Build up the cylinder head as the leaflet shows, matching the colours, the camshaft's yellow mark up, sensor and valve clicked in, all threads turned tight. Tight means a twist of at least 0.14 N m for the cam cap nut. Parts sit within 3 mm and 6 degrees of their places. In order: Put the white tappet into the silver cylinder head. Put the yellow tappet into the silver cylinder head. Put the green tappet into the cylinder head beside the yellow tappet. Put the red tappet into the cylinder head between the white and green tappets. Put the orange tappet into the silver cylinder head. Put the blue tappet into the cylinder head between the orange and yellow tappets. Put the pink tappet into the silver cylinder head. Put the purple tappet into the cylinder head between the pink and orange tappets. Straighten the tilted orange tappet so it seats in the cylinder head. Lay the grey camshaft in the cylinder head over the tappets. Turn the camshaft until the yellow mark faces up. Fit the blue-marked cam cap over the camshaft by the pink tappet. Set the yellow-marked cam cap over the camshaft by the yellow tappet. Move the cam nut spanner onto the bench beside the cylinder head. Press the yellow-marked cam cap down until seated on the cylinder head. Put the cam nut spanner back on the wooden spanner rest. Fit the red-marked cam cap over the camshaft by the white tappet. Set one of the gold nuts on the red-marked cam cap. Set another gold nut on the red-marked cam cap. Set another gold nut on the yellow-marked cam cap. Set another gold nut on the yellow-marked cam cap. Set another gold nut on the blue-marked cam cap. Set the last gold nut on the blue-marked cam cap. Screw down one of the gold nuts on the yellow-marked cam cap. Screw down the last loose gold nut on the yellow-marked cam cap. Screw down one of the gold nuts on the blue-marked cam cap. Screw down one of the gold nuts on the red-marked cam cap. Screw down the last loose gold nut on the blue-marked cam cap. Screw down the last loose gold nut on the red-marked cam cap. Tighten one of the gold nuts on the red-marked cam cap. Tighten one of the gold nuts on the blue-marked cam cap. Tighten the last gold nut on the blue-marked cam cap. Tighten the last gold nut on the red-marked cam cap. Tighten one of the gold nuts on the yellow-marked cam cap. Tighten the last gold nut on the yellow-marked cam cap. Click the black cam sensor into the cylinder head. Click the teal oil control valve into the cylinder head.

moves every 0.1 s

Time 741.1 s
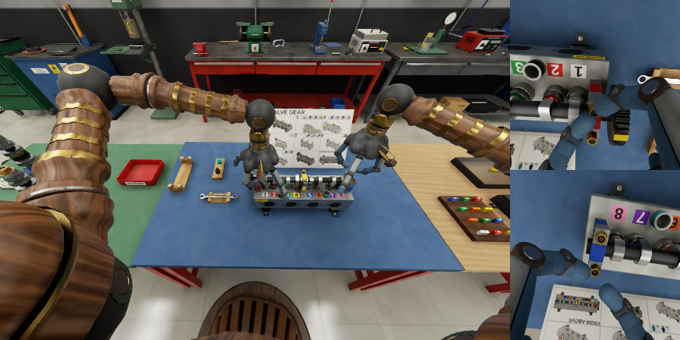C548 R596626367500600500420500560021t500480663i645500658m500520663r354500658e660568286 L504631357500600500431500427007t500512662i627500671m499486662r372500671e401544358 E510548

L499500499500516500500i491500505r508500504
L499500499500516500500i492500504r508500504e501502501
L499500499501515500500i493500503m502531471r507500504
L499500499501514500500
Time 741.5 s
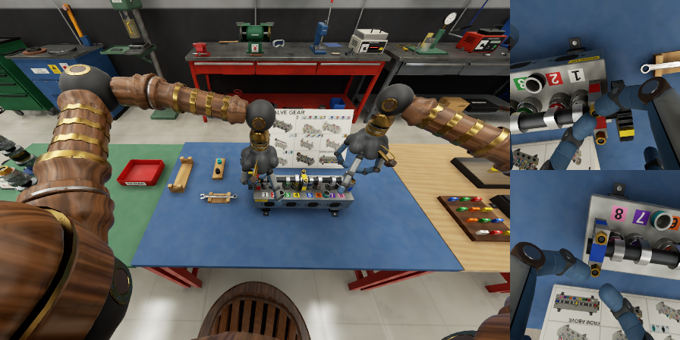C548 R596626367500600500420500560021t500480663i645500658m500520663r354500658e660568286 L504631357500600501417500445007t500513663i617500676m496486663r381500675e401545358 E510548

L499500500500512500500
L498500500500511500500t500480481m506531470r502500501
L498500500500509500500
L498500500500507500500
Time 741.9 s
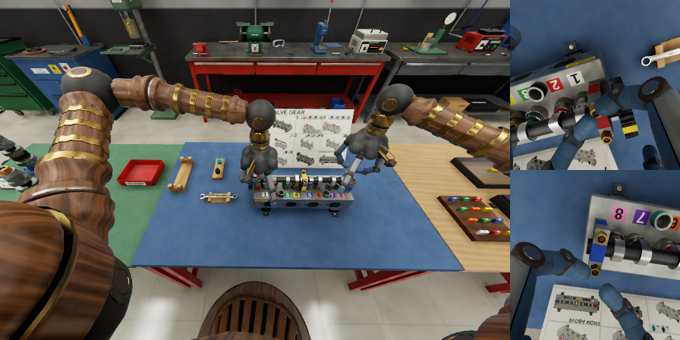C548 R596626367500600500420500560021t500480663i645500658m500520663r354500658e660568286 L504631357500600500409500458008t500513663i616500677m495485663r384500677e401546358 E510548

L499500500500504500500
hold
hold
L498500501t499480481m508531470
hold
L498500502
Lt499480481m509531470
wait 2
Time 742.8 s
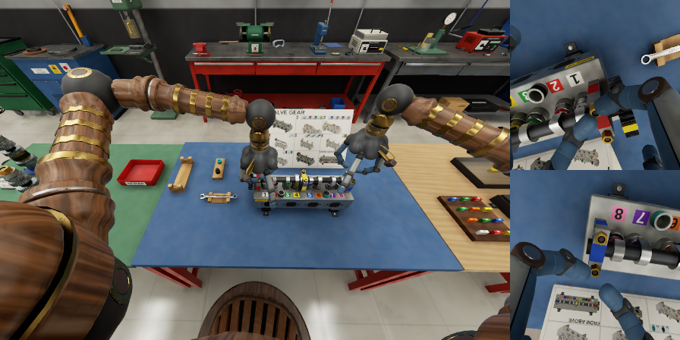C548 R596626367500600500420500560021t500480663i645500658m500520663r354500658e660568286 L504631357500600500408500460008t500513663i616500677m496485663r384500677e401547359 E510548

Lt500489491m504518487
Lt500500501m500501500
Lt500501500m500499500
Lt500502500m500498500
Lt500503500m500498500
